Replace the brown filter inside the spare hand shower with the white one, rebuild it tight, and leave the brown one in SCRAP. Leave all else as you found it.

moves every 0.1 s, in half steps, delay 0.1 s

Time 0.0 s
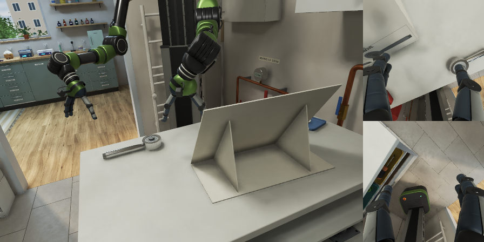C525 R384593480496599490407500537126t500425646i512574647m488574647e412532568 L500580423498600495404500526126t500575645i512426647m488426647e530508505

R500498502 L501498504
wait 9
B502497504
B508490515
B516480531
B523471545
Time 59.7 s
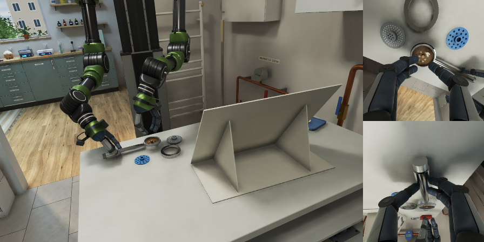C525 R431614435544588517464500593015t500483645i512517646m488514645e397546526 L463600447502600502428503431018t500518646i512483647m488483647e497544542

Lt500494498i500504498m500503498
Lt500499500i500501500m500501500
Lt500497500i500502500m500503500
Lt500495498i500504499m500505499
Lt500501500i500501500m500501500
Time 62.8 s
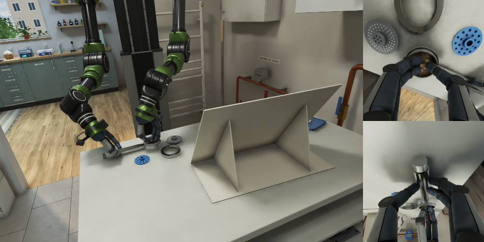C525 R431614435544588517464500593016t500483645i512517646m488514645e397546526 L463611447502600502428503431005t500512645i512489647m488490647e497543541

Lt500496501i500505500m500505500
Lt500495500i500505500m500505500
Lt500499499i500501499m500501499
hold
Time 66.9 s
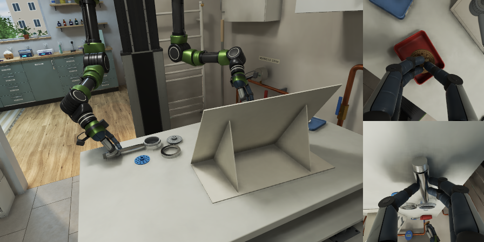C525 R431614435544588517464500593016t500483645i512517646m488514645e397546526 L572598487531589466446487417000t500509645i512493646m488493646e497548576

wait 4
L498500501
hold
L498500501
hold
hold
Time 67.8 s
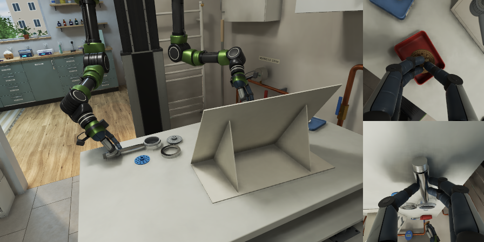C525 R431614435544588517464500593016t500483645i512517646m488514645e397546526 L572599487532589467447488416000t500509645i512493646m488493646e497548576

L502514492
L506530485500502500500
L508548486
L507556491
L503548497
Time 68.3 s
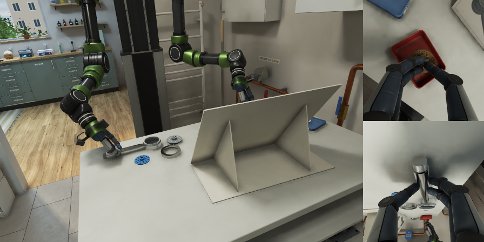C525 R431614435544588517464500593016t500483645i512517646m488514645e397546526 L573603486532589466446488417000t500509645i512493646m488493646e499548574

L500534500
Lt500501500i500499500m500499500
Lt500504500i500495500m500495500
Lt500506500i500493500m500493500
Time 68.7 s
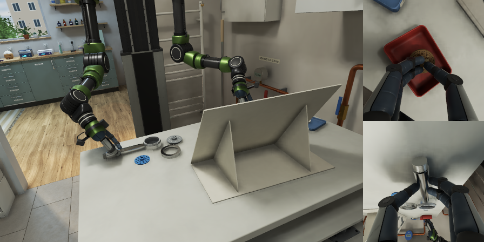C525 R431614435544588517464500593016t500483645i512517646m488514645e397546526 L574609485531589466446488417000t500509646i512493646m488493646e500548573

Li500493500m500493500
Li500494500m500494500
L499500502
L499504502
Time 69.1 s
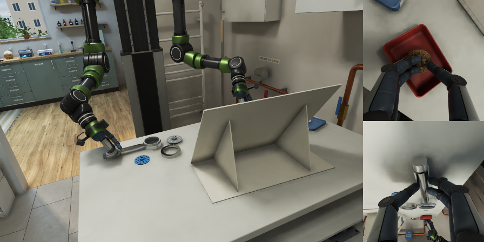C525 R431614435544588517464500593016t500483645i512517646m488514645e397546526 L574609485531589466446488417012t500515646i512486646m488486646e500548573

L499508502i500499500
hold
Lm500499501
L498504501i500501500m500499501
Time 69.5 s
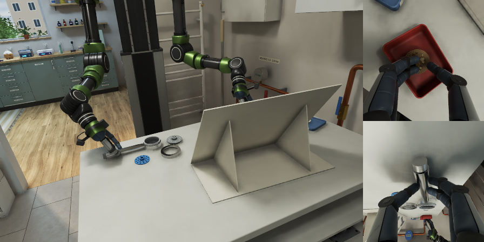C525 R431614435544588517464500593016t500483645i512517646m488514645e397546526 L574610485532589466446488417014t500515646i512484647m488485646e500548573

hold
Li500502500m500501500
L499500502
L499492502
L499478502
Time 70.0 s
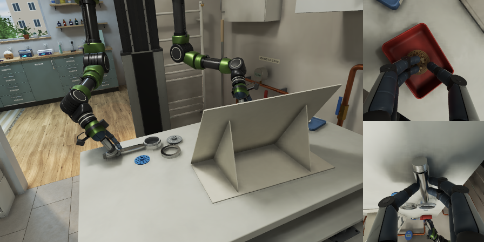C525 R431614435544588517464500593016t500483645i512517646m488514645e397546526 L574611485531589466446488417013t500515646i512485647m488485646e501548573

L508458500500498500500
L523438498501494502500
L541438493502484507500m500501500
L557454491504472514500
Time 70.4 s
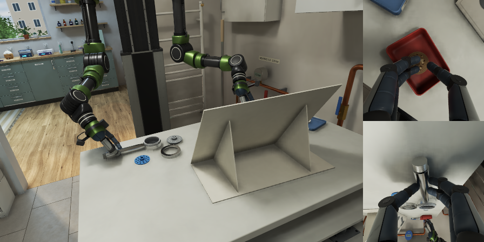C525 R431614435544588517464500593016t500483645i512517646m488514645e397546526 L575606485532589467447488416013t500515646i512485647m488485646e501548573

L570476489507462519500
L579490487509458521500
L585496485509456521500
L588496483509456521500
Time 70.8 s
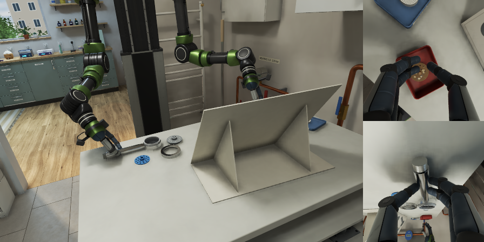C525 R431614435544588517464500593016t500483645i512517646m488514645e397546526 L585600483528593475463487408012t500515646i512485647m488486646e508548567

L590498484509454521500
L592498484509454521500
L591498486509454521500
L591498486509456521500
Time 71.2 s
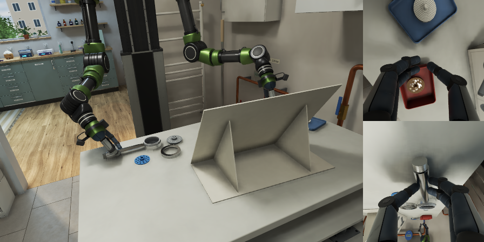C525 R431614435544588517464500593016t500483645i512517646m488514645e397546526 L601601480520597488492489401012t500515646i512485647m488486646e524545556

L592496484509456521500
L592496484507454521500
L591496486507454521500
L591498486509454519500
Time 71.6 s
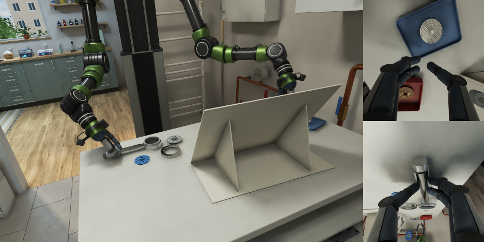C525 R431614435544588517464500593016t500483645i512517646m488514645e397546526 L614601478511599495515494401012t500515646i512485647m488486646e535540548

L580498487508460517500
L565496489506468514500
L543496494504478509500
hold
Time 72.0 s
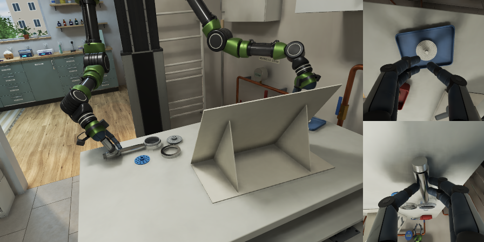C525 R431614435544588517464500593016t500483645i512517646m488514645e397546527 L627601476501600501538501407012t500515646i512485647m488486646e549531540

hold
hold
hold
hold
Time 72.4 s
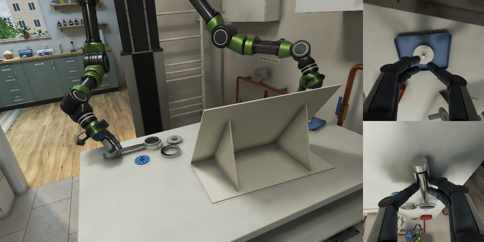C525 R431614435544588517464500593016t500483645i512517646m488514645e397546527 L630601475499600502542502409012t500515646i512485647m488486646e553528538

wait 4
L495496503
hold
hold
hold
L498518499
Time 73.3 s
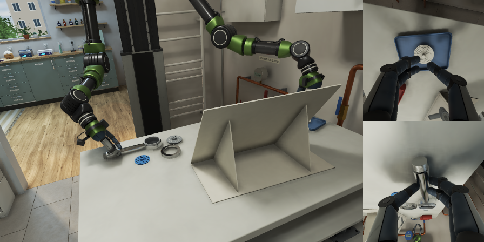C525 R431614435544588517464500593016t500483645i512517646m488514645e397546527 L630601475499600502542502409012t500515646i512485647m488486646e552528538

L501538498
Ri500486494m500493498 L501552498
L500554500
L498542501
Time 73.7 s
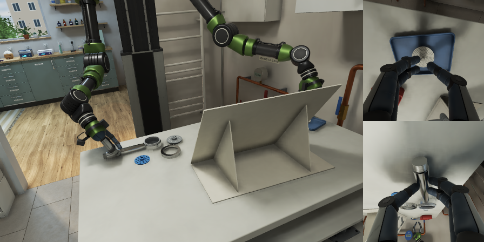C525 R431614435544588517464500593016t500483645i512517646m488514645e397546527 L630607475499600502542502409012t500515646i512485647m488486646e554526537

L498530501
L498514501
hold
hold
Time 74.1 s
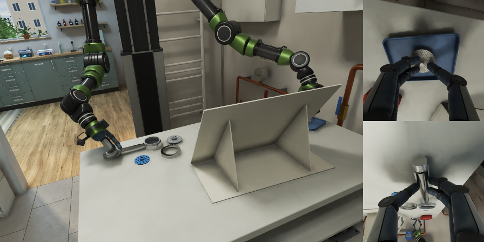C525 R431614435544588517464500593016t500483645i512517646m488514645e397546527 L630612475499600502542502409012t500515646i512485647m488486646e556524535

Lt500496500i500504500m500504500
Lt500495500i500505500
Lt500495500i500505500m500505500
Lt500495500i500505500m500505500
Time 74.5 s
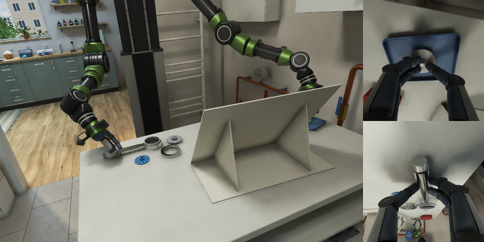C525 R431614435544588517464500593016t500483645i512517646m488514645e397546527 L630612475499600502542502409005t500512646i512489647m488489646e556524535

Lt500495500i500505500m500505500
Lt500495500i500505500m500505500
Lt500499499i500501499m500500499
Li500500499m500499499
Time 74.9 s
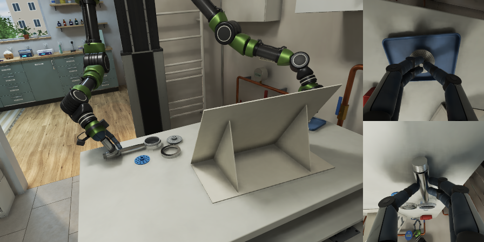C525 R431614435544588517464500593016t500483645i512517646m488514645e397546527 L630612475499600502542502409000t500508646i512493647m488493647e556524535

hold
hold
hold
L498490501m500501500
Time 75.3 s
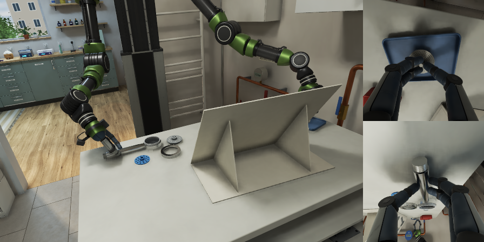C525 R431614435544588517464500593016t500483645i512517646m488514645e397546527 L630612475499600502542502409000t500508645i512492647m488492646e556524535

L498480501
L498454501
L492434500500502500500
L464430496500508500500
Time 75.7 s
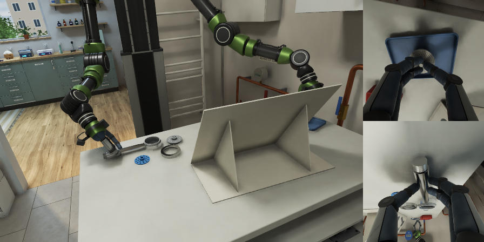C525 R431614435544588517464500593016t500483645i512517646m488514645e397546527 L630608475499600502542502409000t500508645i512492647m488493646e555525536

L429444492502514501500
L396466487502520501500
L376482484502524501500
L364492482500528500500
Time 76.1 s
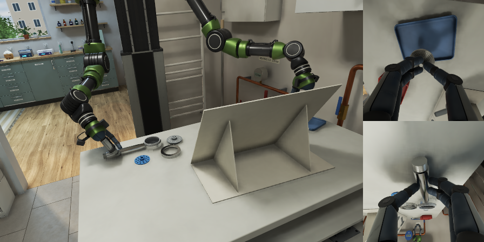C525 R431614435544588517464500593016t500483645i512517646m488514645e397546527 L620600473499600503535503406000t500508645i512492647m488493646e546532539

L359496483500530500500
L359498483499530502500
L359498483499530502500
L360500481499530502500
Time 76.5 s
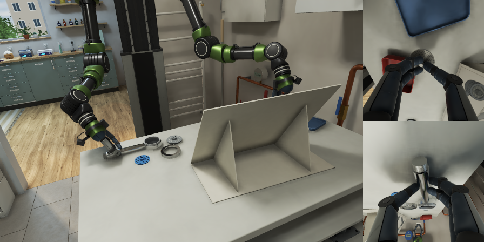C525 R431614435544588517464500593016t500483645i512517646m488514645e397546526 L598600470500600503519503402000t500508645i512492647m488493646e532540545

L357500483499530502500
L357500483500528500500
L357498483500528500500
L360500481499530502500
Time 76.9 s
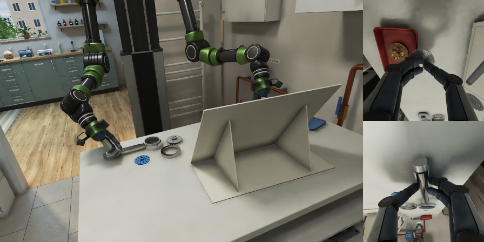C525 R431614435544588517464500593016t500483645i512517646m488514645e397546526 L575600467501600503503503400000t500508645i512492647m488493646e521544550

L360500481499530502500
L360500481501530502500
L359500483501530502500
L359498483499530502500
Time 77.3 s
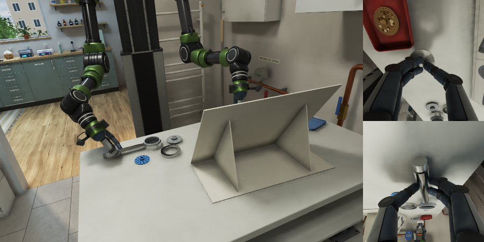C525 R431614435544588517464500593016t500483645i512517646m488514645e397546526 L553600463501600503487503401000t500508645i512492647m488493646e513546555

L359498483499530502500
Rt500514495i500485494m500492497 L359500483499528502500
Rt500513495i500486494 L360500481500528500500
L362500482499528502500
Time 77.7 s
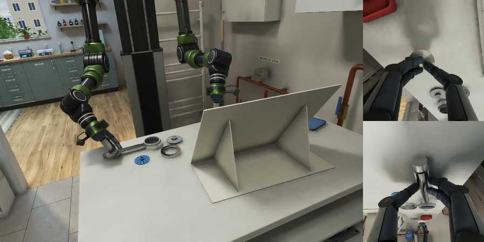C525 R431614435544588517464500593016t500483645i512517646m488514645e397546526 L527600460501600503469503405000t500508645i512492647m488493646e508547558

Rm500493498 L361500484499530502500
L359500483499530502500
L359500483499530502500
L360498481499530502500
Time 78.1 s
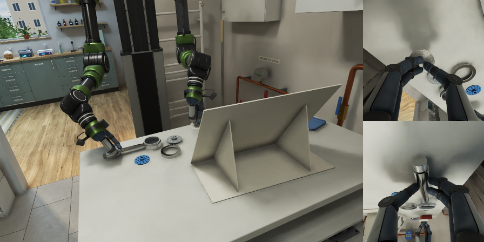C525 R431614435544588517464500593016t500483645i512517646m488514645e397546526 L508600457502600503455503411000t500508645i512492647m488493646e506547558

L362498482499530502500
Rt500514495i500485494m500492497 L360498481499528502500
Rt500513495i500486494 L360500481499528502500
Rt500515494i500484493m500491497 L359500483499530502500
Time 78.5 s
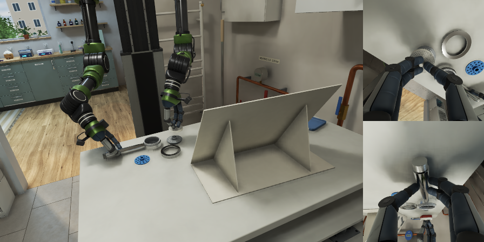C525 R431614435544588517464500593016t500483645i512517646m488514645e397546526 L485600454502600503441503419000t500508645i512492647m488493646e503547554

Rt500517493i500483492m500490496 L364498482499528502500
Rt500513496i500486495m500493498 L387498487499524502500
L415498491499518502500
Rt500514495i500485494m500492498 L449498496
